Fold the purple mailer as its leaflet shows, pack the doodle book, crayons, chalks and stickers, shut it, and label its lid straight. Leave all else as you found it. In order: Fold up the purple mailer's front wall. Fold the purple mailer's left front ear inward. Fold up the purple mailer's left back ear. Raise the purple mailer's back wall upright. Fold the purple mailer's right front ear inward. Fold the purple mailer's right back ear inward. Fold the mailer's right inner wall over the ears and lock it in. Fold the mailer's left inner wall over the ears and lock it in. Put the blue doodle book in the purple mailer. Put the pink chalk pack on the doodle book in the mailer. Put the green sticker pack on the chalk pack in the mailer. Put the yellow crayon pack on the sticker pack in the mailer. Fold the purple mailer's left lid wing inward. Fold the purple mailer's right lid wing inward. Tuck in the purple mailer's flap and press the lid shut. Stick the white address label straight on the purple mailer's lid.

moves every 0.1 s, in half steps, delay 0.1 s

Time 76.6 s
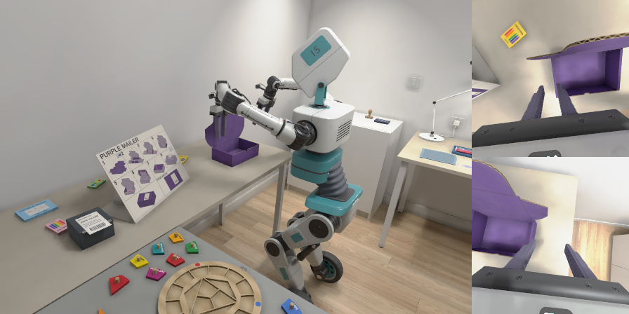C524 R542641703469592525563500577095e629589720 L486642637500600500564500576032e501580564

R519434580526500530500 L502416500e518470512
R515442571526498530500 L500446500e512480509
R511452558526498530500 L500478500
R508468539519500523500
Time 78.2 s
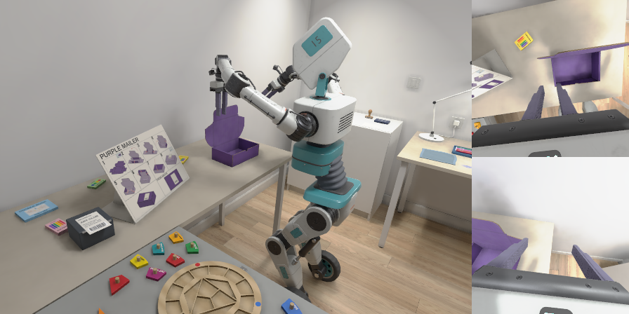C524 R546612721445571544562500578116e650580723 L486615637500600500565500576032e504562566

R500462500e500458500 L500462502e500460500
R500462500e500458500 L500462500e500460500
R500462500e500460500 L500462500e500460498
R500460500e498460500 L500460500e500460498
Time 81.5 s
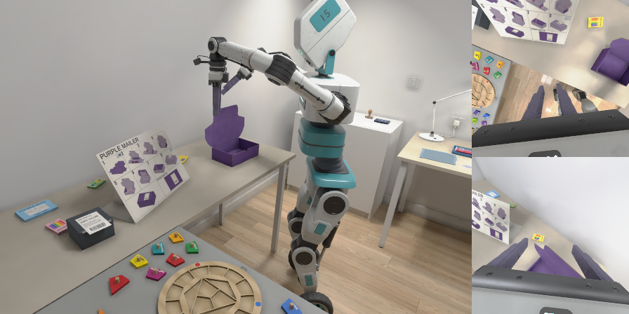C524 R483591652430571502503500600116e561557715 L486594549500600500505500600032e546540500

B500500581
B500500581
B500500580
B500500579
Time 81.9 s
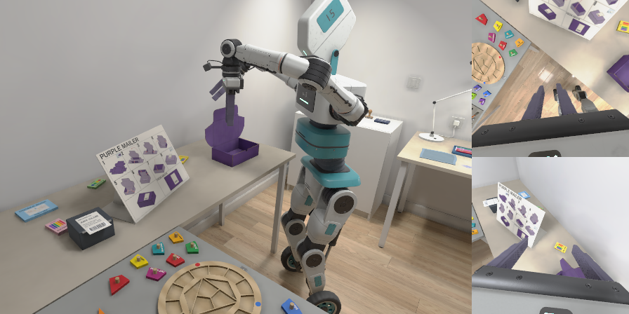C524 R473591616432571484477500597116e532557697 L502594517500600500480500598032e572540486

B500500577
B500500574
B500500570
B500500566
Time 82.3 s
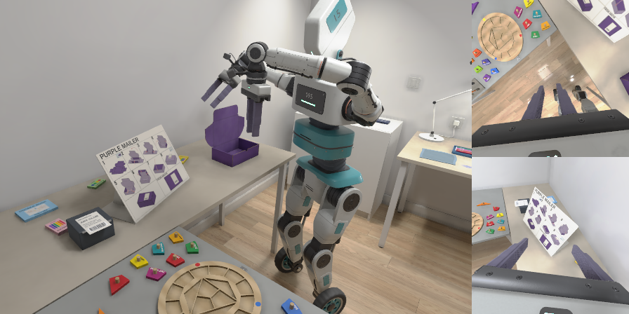C524 R472591582437571468455500589116e511557674 L523594492500600500457500590032e598540478

B500500562
B500500558
B500500553
R500500502 B500500547
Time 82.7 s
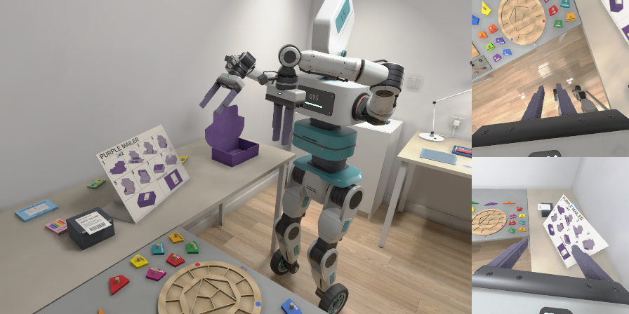C524 R476591557443571458441500580116e501557658 L541594478500600500443500582032e615540477

L500500502 B500500540
R500500502 L498500502 B500500534
B500500528
B500500522
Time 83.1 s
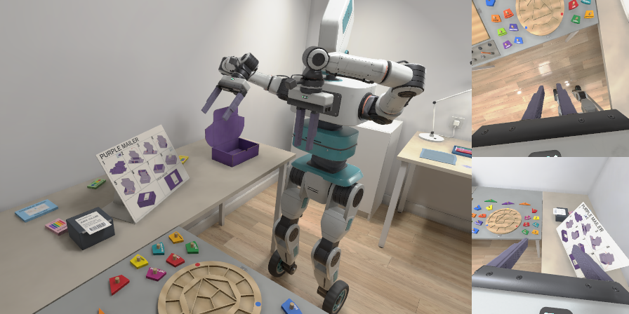C524 R482591540449571451431500572116e493557643 L557594469500600500433500574032e630540478

R500500502 B500500515
L498500502 B500500507
hold
hold
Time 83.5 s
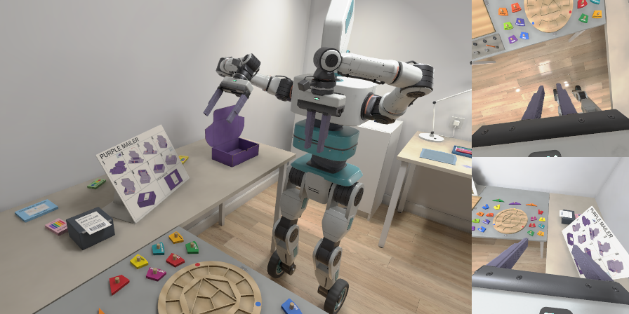C524 R485591533452571449427500569116e491557637 L563594467500600500429500570032e635540478

hold
hold
hold
B504500500
B512500500
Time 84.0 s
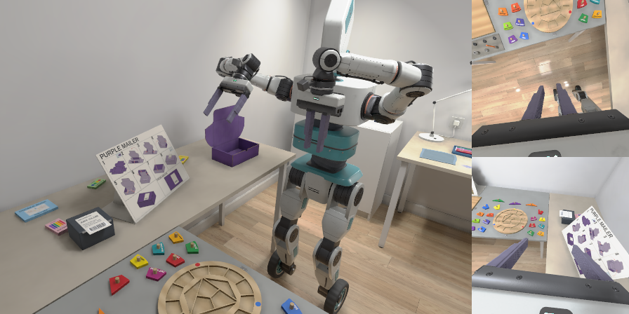C524 R484591533452571449427500569116e490557637 L563593467500600500429500571032e635540478

B521500500
B530500500
B537500500
B544500500
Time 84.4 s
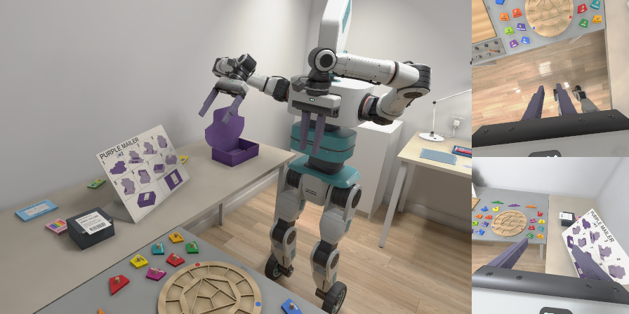C524 R477591526452571449427500569116e482557628 L555593459500600500429500571032e626540469

B550500500
B555500500
B560500501
B563500501
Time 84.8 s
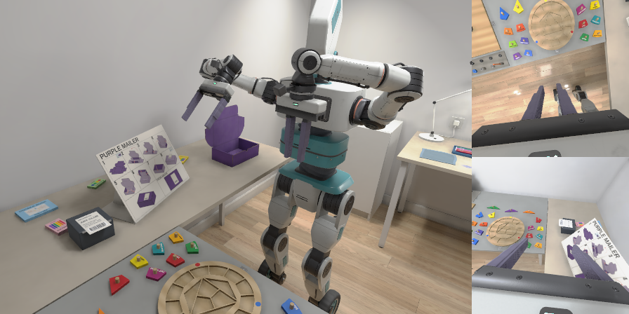C524 R461591509452571449427500569116e465557610 L539593442500600500429500571032e610540451

B566500500
B568500500
B568500500
B567500500
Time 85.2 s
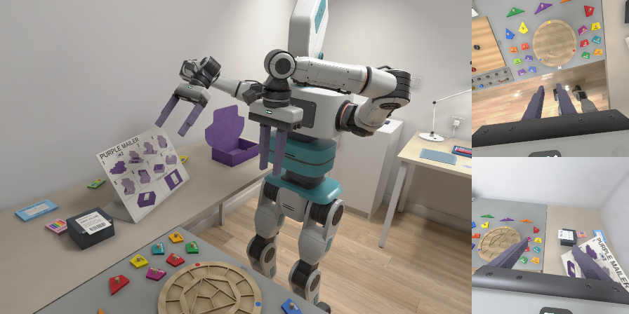C524 R441591487452571449427500568116e444557588 L519594420500600500429500570032e589540429

B565500500
B562500500
B559500500
B554500501
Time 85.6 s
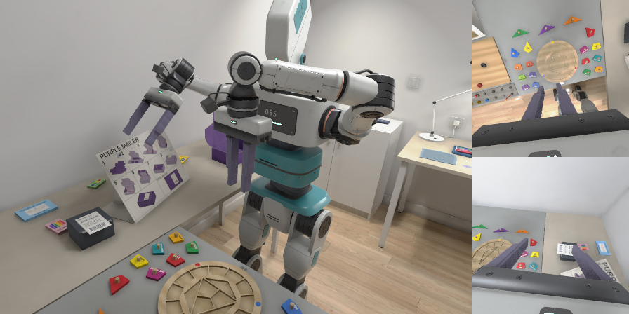C524 R421591466452571449427500568116e425557567 L499594399500600500429500570032e570540409

B549500501
B542500500
B535500500
B527500500
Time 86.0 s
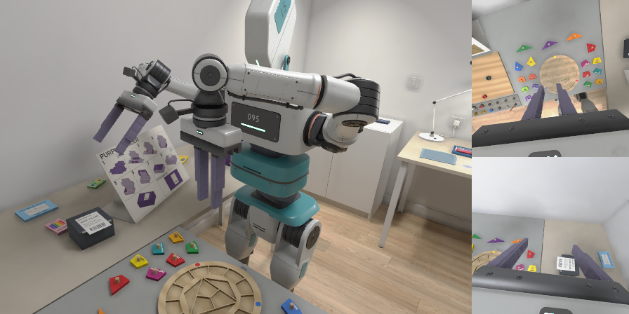C524 R406591450452571449427500568116e412557553 L485594384501600500429500570032e556540394

B519500500
B510500500
B503500503
B500500513
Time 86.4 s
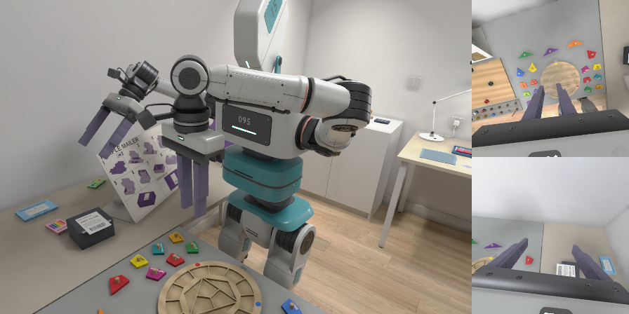C524 R401591445452571449427500568116e408557548 L480594378501600500429500570032e553540391

B500500529
R501500496 B500500546
L503502497 B500500557
R502500498 L504500499 B500500563
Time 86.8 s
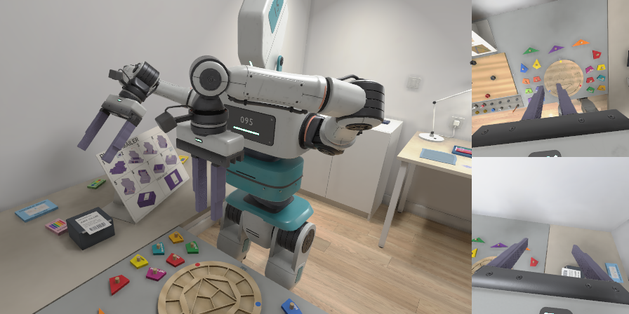C524 R409591431458571444420500560116e403557532 L494594374501600500422501562032e568540394

R502500500 B501500563
B501500557
B500500547
B500500533
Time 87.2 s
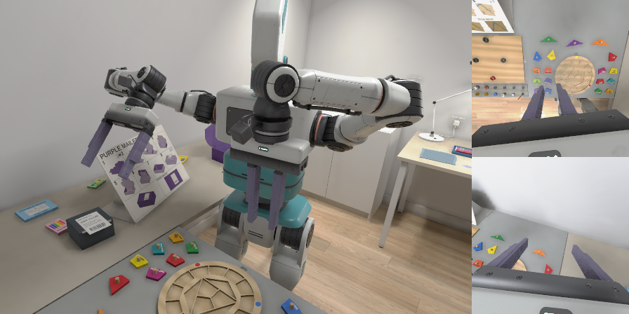C524 R425591409469571437410500544116e401557508 L520594368500600500412500547032e587540402

B500500516
R495500503 L496500501
hold
hold
